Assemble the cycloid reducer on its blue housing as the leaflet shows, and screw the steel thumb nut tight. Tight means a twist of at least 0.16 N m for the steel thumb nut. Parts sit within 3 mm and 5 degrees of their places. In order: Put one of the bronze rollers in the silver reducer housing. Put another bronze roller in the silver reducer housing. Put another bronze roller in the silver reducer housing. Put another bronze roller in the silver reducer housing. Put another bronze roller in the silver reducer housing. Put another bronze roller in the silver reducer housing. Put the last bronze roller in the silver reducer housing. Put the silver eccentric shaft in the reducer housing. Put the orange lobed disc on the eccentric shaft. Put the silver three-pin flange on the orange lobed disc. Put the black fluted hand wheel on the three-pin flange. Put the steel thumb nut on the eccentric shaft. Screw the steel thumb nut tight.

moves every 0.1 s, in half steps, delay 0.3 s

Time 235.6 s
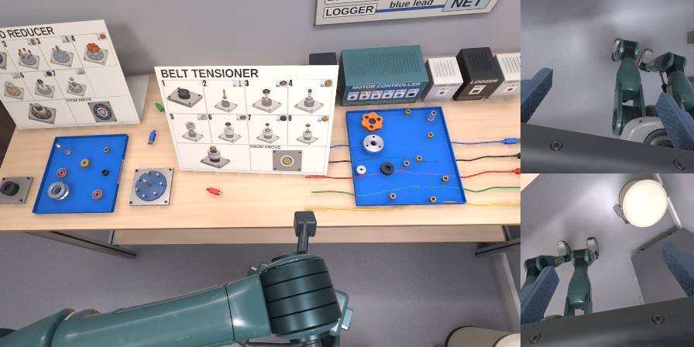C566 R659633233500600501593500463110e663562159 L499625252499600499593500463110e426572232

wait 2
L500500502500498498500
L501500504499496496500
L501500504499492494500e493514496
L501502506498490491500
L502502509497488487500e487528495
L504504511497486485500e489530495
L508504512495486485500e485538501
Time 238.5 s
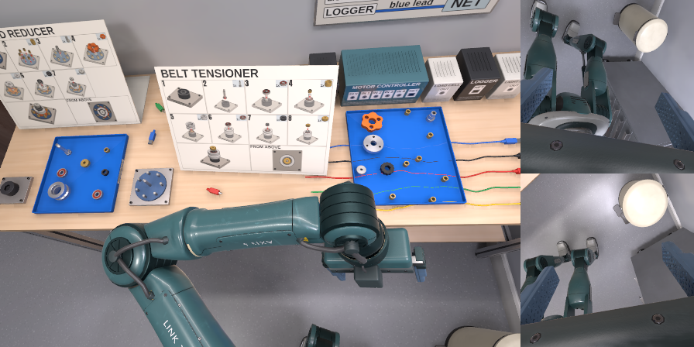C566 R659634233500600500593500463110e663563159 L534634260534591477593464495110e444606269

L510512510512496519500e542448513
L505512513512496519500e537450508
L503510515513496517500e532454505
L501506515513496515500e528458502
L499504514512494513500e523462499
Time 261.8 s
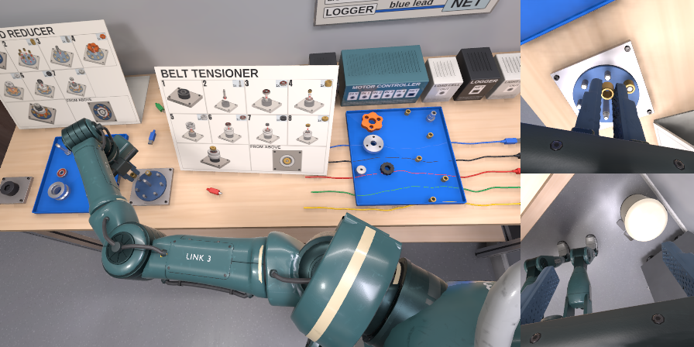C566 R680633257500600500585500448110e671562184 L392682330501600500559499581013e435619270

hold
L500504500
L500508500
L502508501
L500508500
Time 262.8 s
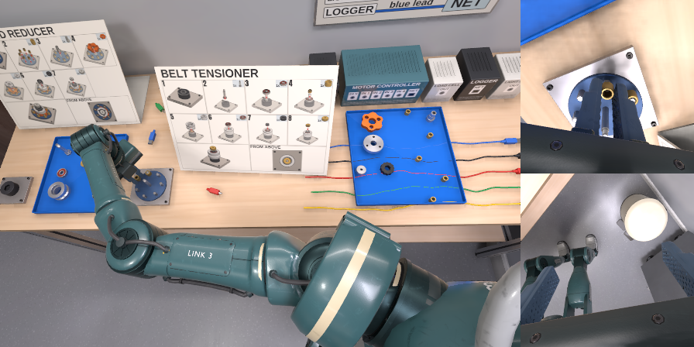C566 R680633257500600500585500448110e671562184 L392688330500600500559500581013e435620271

L500502500
hold
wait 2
L500500500500500500510
L500500500500500500507
hold
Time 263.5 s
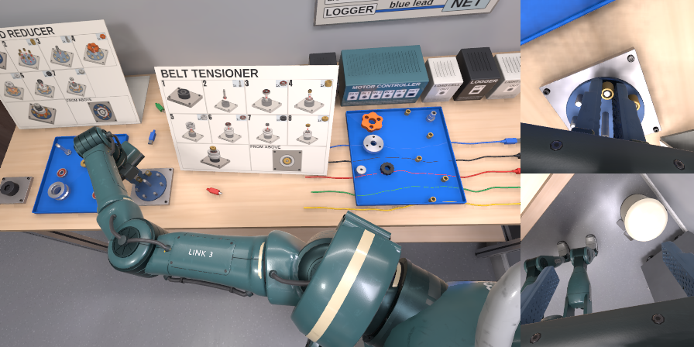C566 R680633257500600500585500448110e671562184 L392690330500600500559500581013e436621271

hold
L500496500
L500480500
L500464500
L503450499
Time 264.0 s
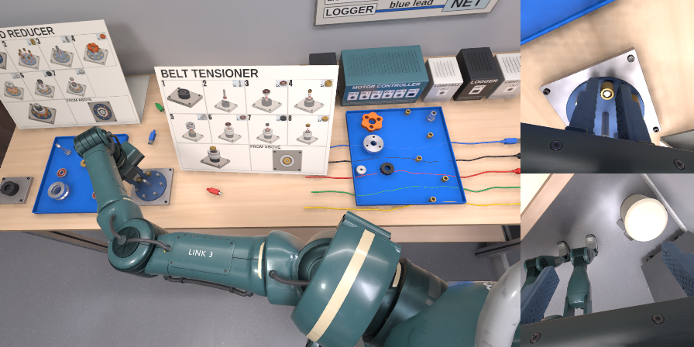C566 R680633257500600500585500448110e671562184 L392690331500600500559500581020e436621271

L509444499e497490484
L535448501e497494470
L565456500500500500506e494490460
L593456499e497492453
L612458499e499496458
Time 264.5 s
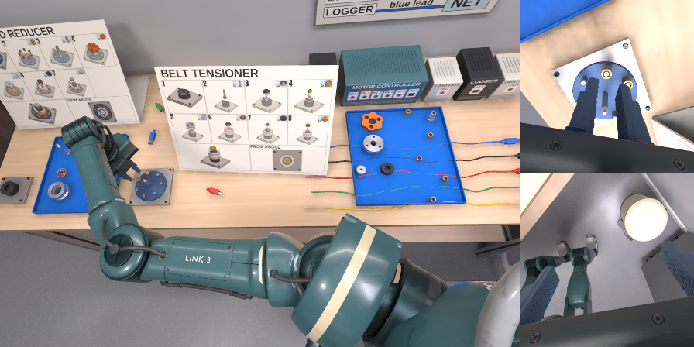C566 R680633257500600500585500448110e671562184 L395677331500600501559500581020e434617267

L624464501e501500465
L628470500e502502475
L626478499e502506488
L628484500e501506503
L633492499e500504513
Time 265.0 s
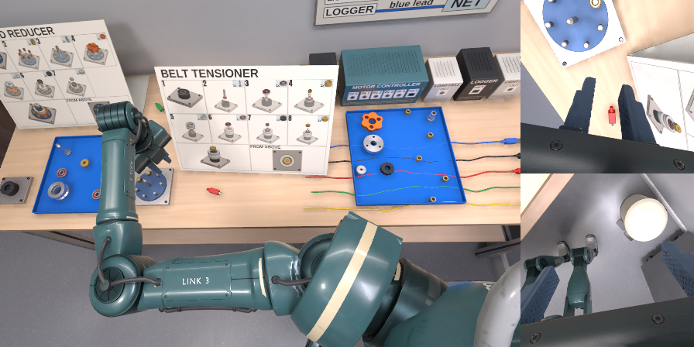C566 R680633257500600500585500448110e671562184 L422667330499600501559500580026e434616257

L633496499e499502523
L635500500e498500537
L632502501e500498552
L632504501e502494566
L632506501e505488580
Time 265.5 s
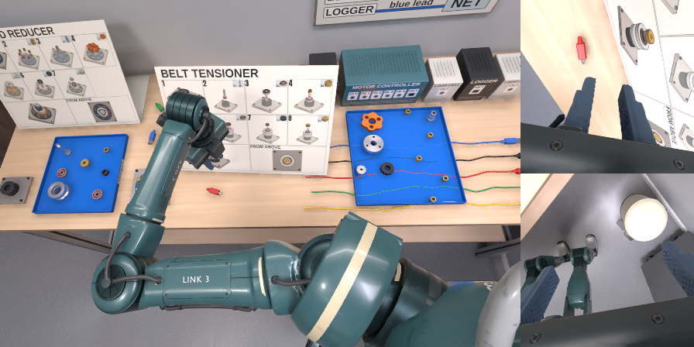C566 R680633257500600500585500448110e671562184 L456664330499600500559500581026e434617258

L635504500e511482594
L631502499499500497500e522476606
L631498499e533470616
L633494499
L632494501
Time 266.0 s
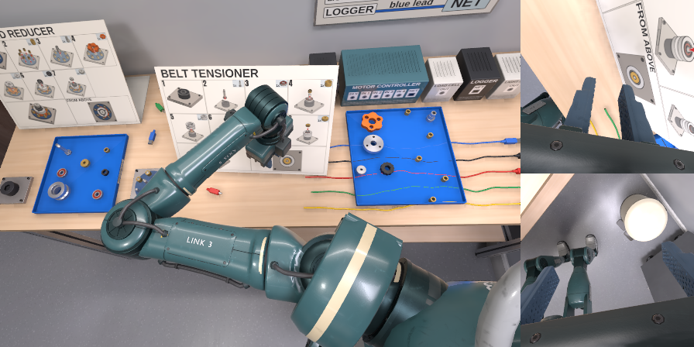C566 R680633257500600500585500448110e671562184 L495665330499600500559501581026e437613284

L631496505
L633502510
L630510513e612464602
L627518516e621468586
L627524518e622482572
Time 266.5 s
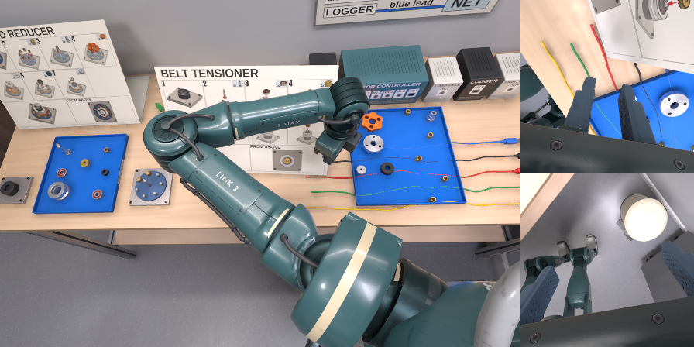C566 R680633257501600500585500448110e671562184 L527664330499600499559501581026e452604311

L628530521e628498559
L625534522e622506544
L613536520e615512529
L601538518
L583538517
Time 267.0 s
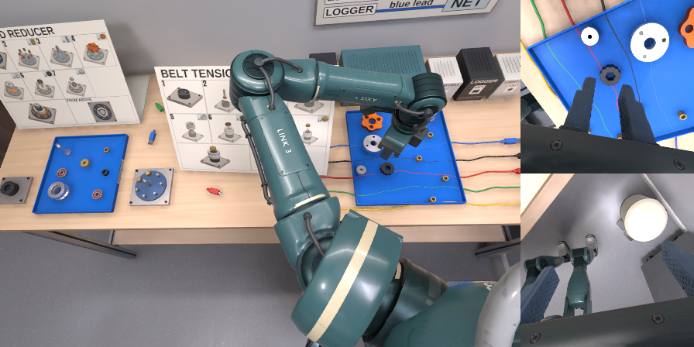C566 R680633257501600500585500448110e671562184 L561670335499600499559502581026e485598334

L563534514
L541530509
L523526506
L509514505
L503504503
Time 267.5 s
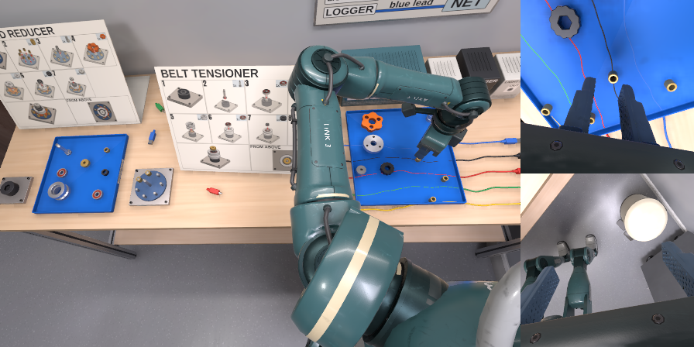C566 R680633257500600500585500448110e671562184 L584680339499600499559501581026e511603339

hold
L500500500
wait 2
L500520500
L500540500
L500546500
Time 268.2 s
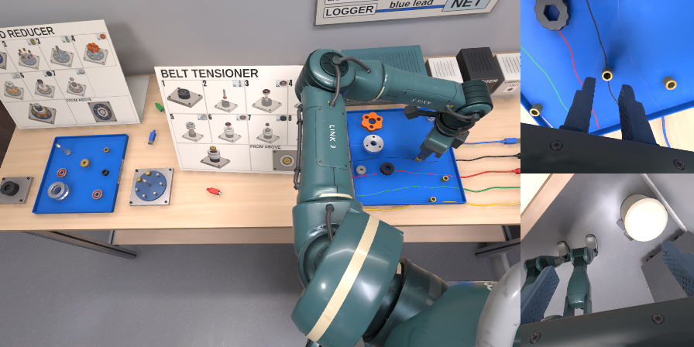C566 R680633257500600500585500448110e671562184 L586682339500600499559501581026e514605339

L500540500
L500526500
L500514500501500498484
L500506500
hold
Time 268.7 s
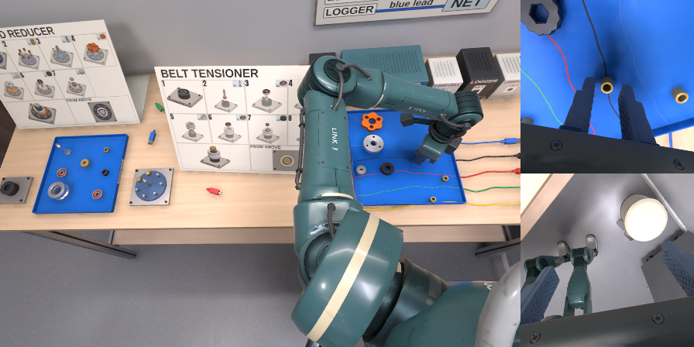C566 R680633257500600500585500448110e671562184 L586691339500600499559501581026e516610339

hold
L500500500500500500495
hold
L498498499
L494484498
L486466498
L463446492
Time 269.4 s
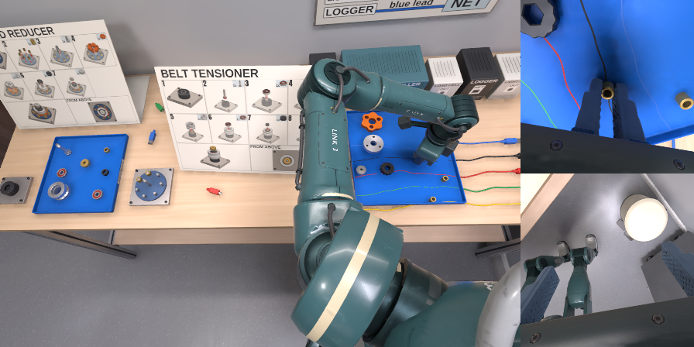C566 R680633257500600500585500448110e671562184 L586693339500600500559500581013e516611339

Re500502500 L437434486e433456499
L415428483
L399432480
L387444478
L381456478
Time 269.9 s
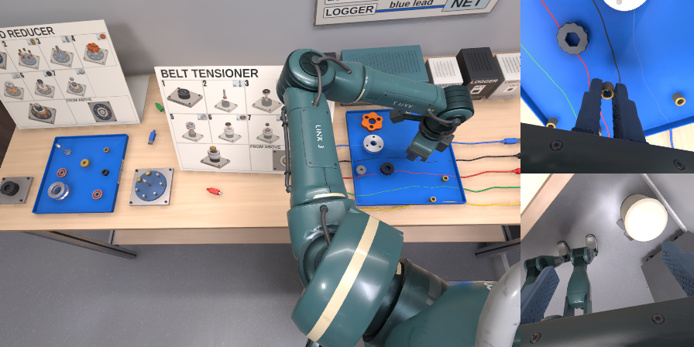C566 R680633257500600500585500448110e671562184 L575680337501600500559499581013e506604339

L376470480
L373482482
L372492481
L369498482
L370502485
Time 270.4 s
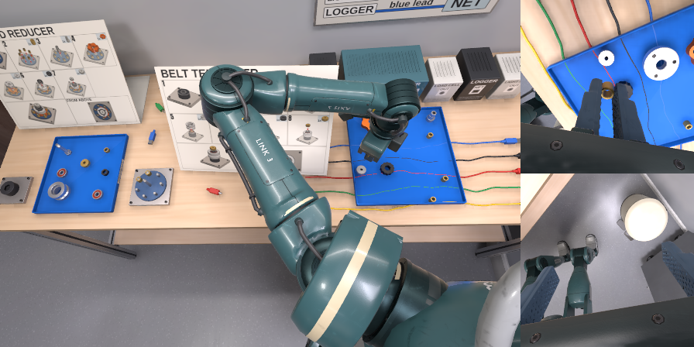C566 R680633257500600501585500448110e671562184 L544668331501600500559499581013e473599329

L372506485
L370508487e426542360
L367508488e446540358
L369506489e465534364
L370504491e479522377
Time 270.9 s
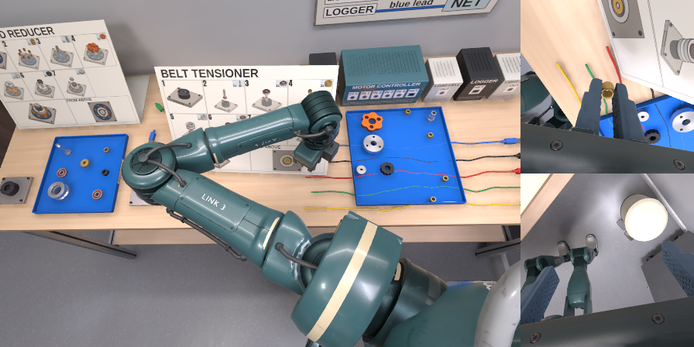C566 R680633257500600501585500448110e671562184 L510668327501600500559499581013e443608299

L368502492e492520390
L369498495e498510409
L367496496e502504423
L368496497e504500442
L370494499e504498461
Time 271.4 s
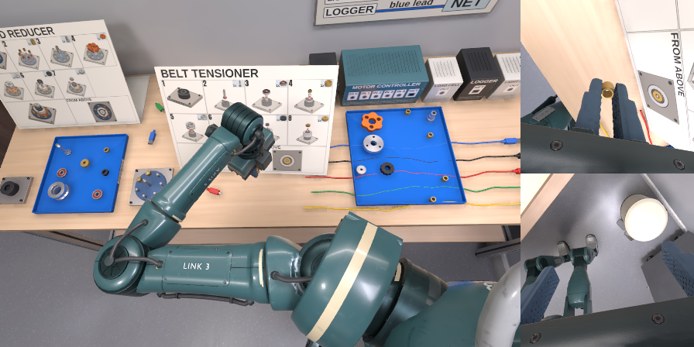C566 R680633257500600501585500448110e671562184 L475668324502600500559499581013e434616264

L368494499e502494473
L370496499e501492485
L369500501501500504500e499496502
L371506502e498498512
L374514501e496498524
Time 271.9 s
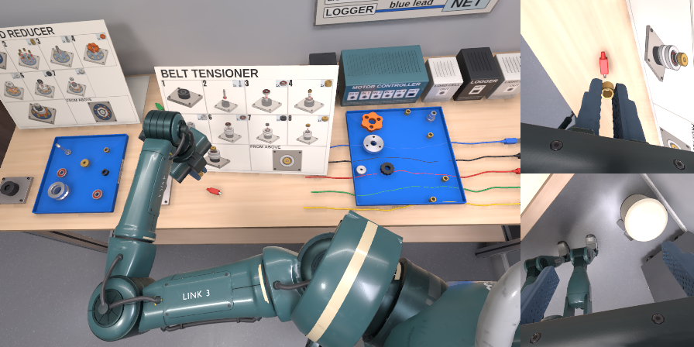C566 R680633257500600500585500448110e671562184 L440667323502600500559499581013e435617249

L376526499
L387534499
L404538498
L425540498
L453542501e501516530
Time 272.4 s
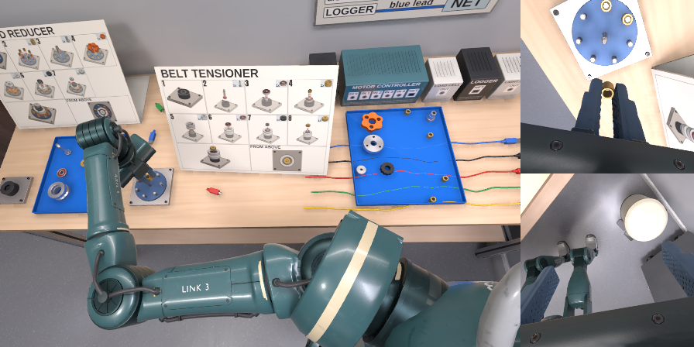C566 R680633257500600501585500448110e671562184 L403672323501600500559499581013e434616255

L474542502e501518521
L489536503e503516511
L497528501
L500516500
hold
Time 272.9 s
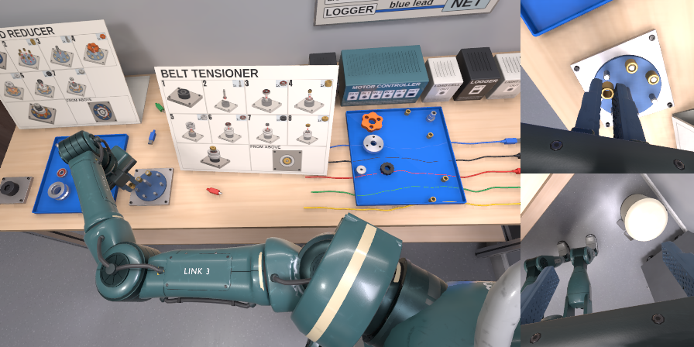C566 R680633257500600500585500448110e671562184 L392683323500600500559500581013e435619262

hold
hold
L499504502
L500508500
L500508500
L500508500
